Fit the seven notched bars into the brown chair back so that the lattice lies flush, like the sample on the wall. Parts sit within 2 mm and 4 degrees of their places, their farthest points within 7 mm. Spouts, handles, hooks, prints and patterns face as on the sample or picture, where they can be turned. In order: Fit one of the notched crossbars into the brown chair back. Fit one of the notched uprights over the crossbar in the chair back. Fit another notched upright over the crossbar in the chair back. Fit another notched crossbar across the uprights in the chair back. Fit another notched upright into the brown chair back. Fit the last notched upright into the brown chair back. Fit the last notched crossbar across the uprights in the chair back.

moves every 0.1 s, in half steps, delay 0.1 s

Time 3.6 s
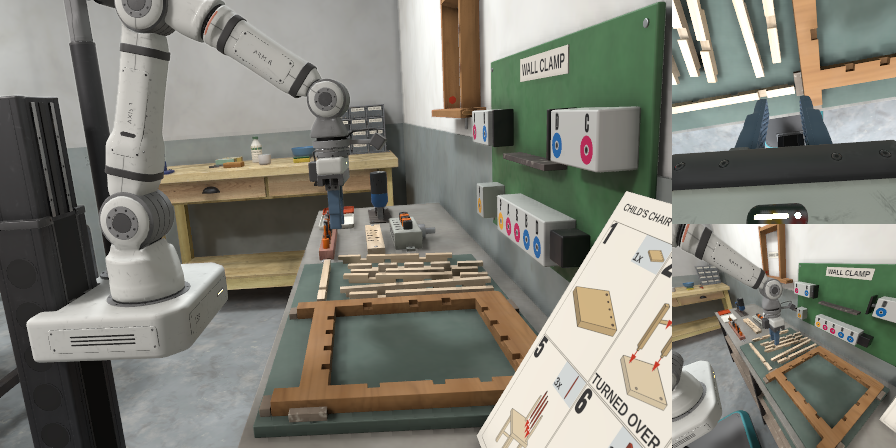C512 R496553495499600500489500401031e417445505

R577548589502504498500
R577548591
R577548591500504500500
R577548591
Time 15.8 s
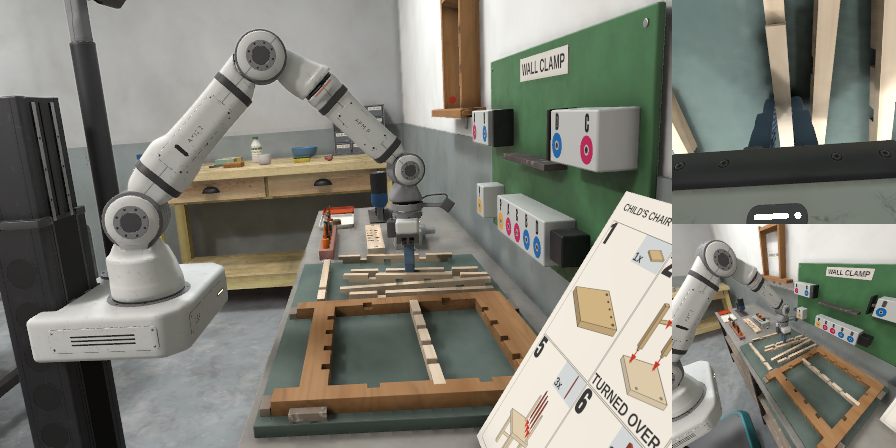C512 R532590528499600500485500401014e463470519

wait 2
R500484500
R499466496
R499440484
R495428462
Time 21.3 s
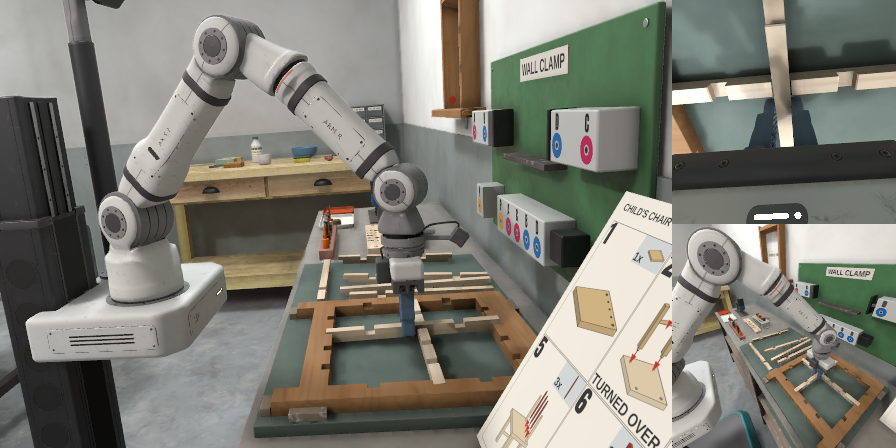C512 R520588448500600501498501400014e457470479

R500528500
R500522500500500502500
hold
hold
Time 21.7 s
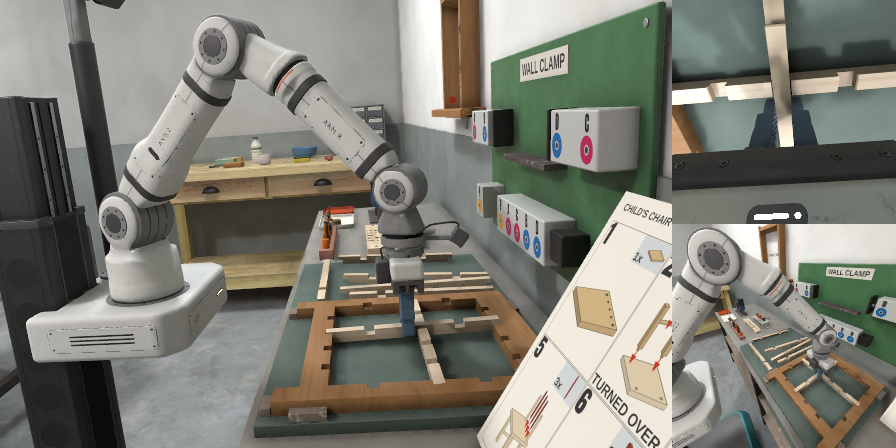C512 R520588448500600500498500400014e457470479

R500510500
R500500500
R500498500
hold
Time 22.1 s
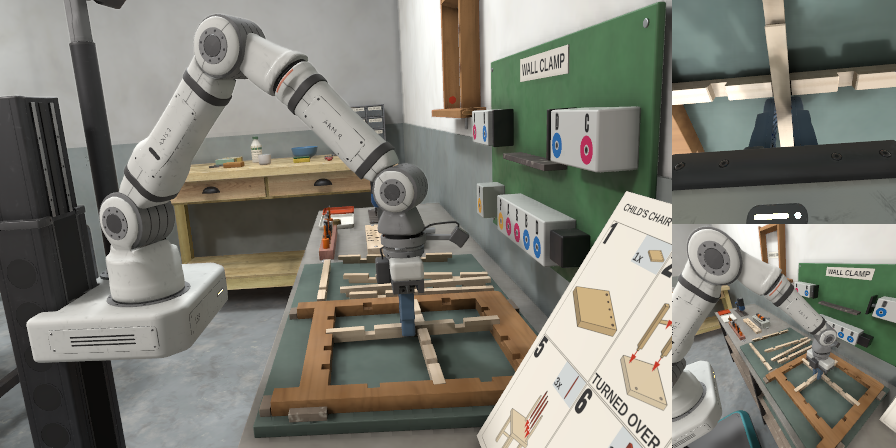C512 R520588448500600500498500400014e457469479

R502502500498500502500
R502506500496500501500
R502512500500500500500
R502516500506500499500
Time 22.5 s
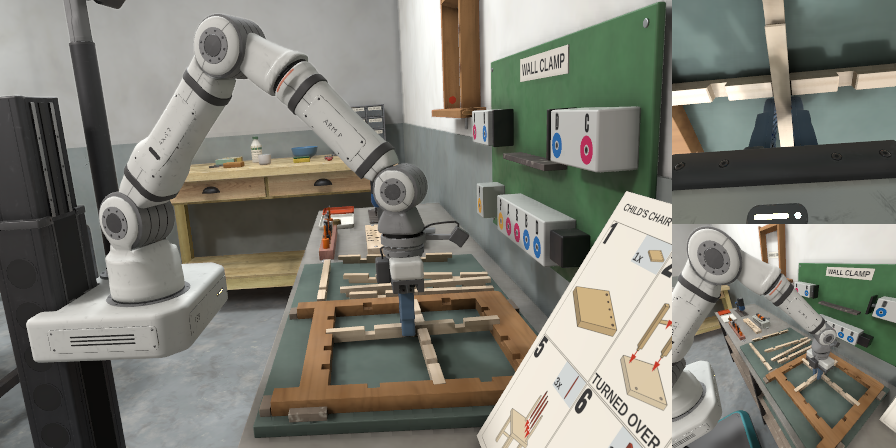C512 R520588448500600499498499400014e457469479

R502524500502500502500
R502530500495500505500
R502532500501500504500
R504532499506500501500
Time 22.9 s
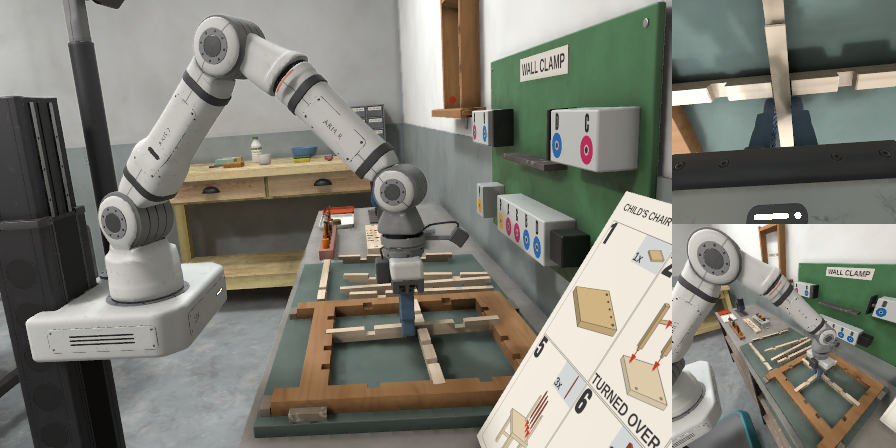C512 R520588448500600499498499400014e457470479

hold
R504530499498500502500
R502526500
R500520500
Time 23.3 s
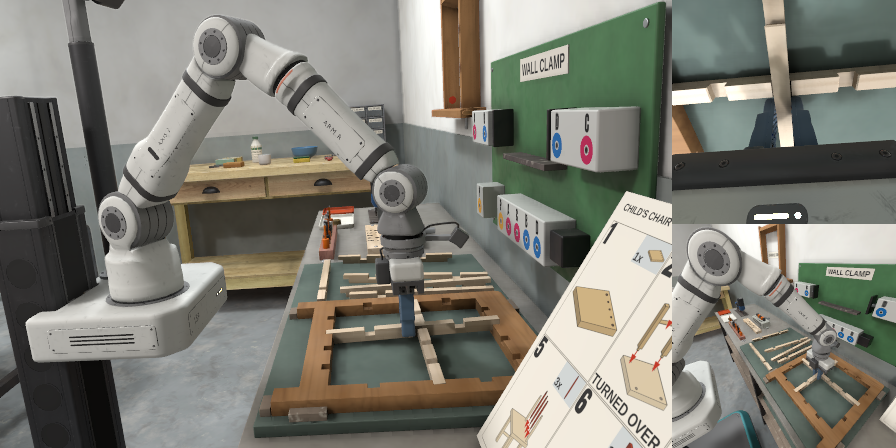C512 R520588448500600500498500400014e457470479

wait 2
R500522500501500504500
R498524500499500506500
R498528500500500508500
R498530500500500510500
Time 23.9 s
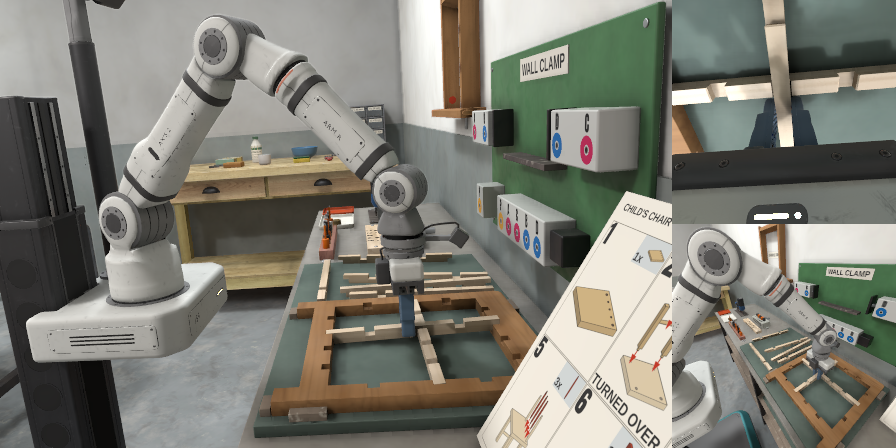C512 R520588448500600500498500400014e457470479

R498534500
R498536500498498511500
R498538500500500508500
R498536500503500505500
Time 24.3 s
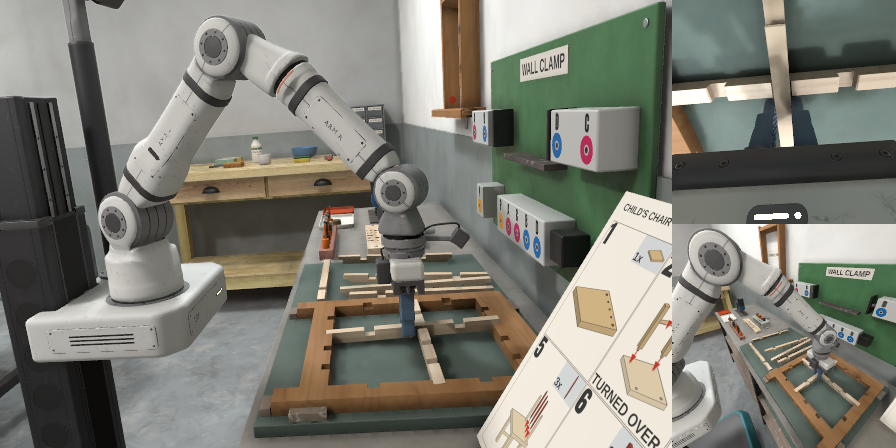C512 R520588448499600500498500400014e458470479

R498534500502500502500
R500530500
R500524500500500500500
R500520500
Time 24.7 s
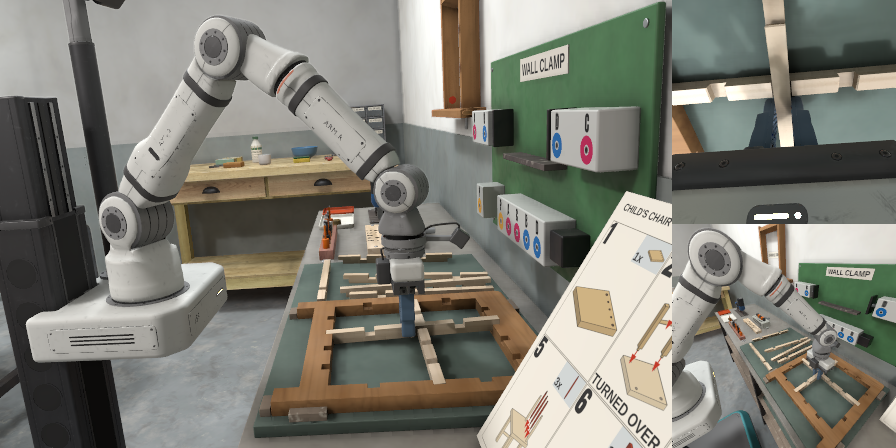C512 R520588448499600500498500400014e457470479

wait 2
R500512500
R500506500500500500510
R500504500
hold
